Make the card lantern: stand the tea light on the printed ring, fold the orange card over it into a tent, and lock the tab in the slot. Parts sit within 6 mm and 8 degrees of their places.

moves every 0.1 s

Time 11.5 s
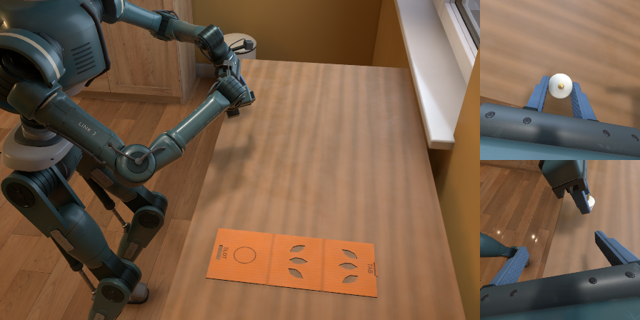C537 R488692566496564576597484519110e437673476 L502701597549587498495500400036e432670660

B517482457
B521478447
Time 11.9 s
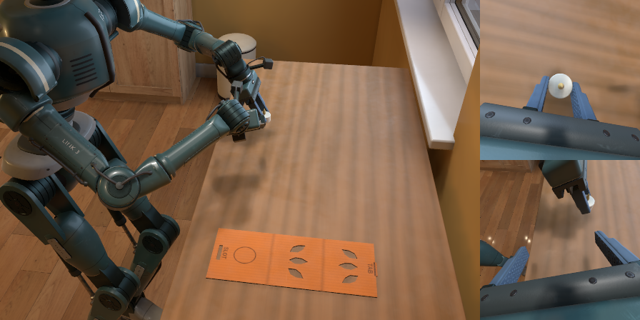C537 R496692536508564576599484503110e432673457 L515701564548587490479500402036e454670640

L500500499 B528469426
B529467422
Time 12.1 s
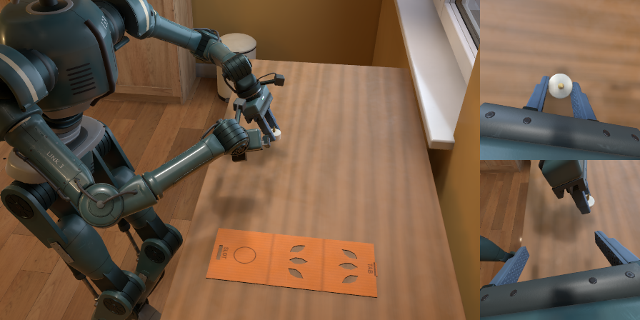C537 R498692514517564575598484492110e426673444 L521701541546587485468500405036e468670623

B530466420
B531465419
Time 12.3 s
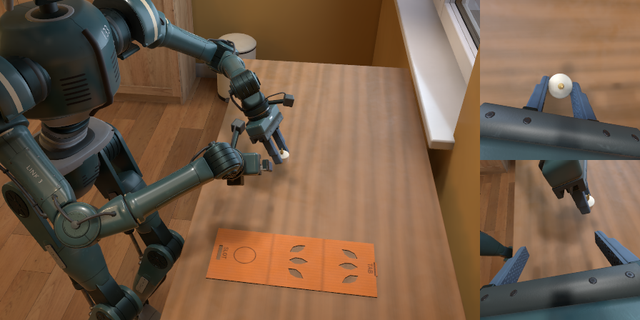C537 R499692492526564572597484480110e419673431 L524701515544587479457501410036e481670603

B531465419
B529466422
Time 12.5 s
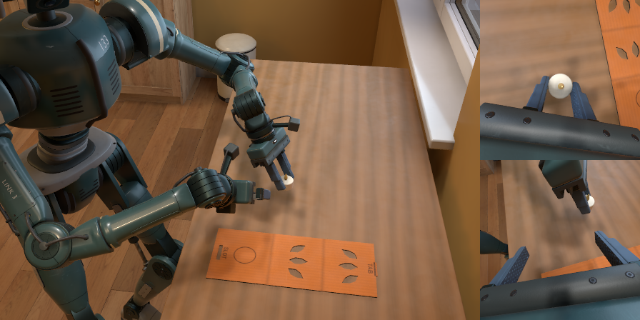C537 R496692469534564569594484469110e409673418 L524701489541587474446501416036e492670582

B528468426
B526471432
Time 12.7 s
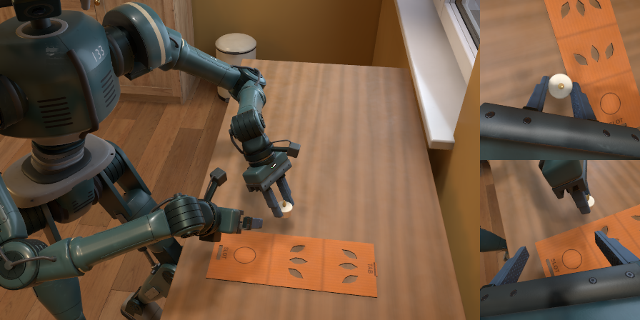C537 R491692449541564565590484459110e399673407 L521701466539587470438501422036e499670560

B523475439
B520478447
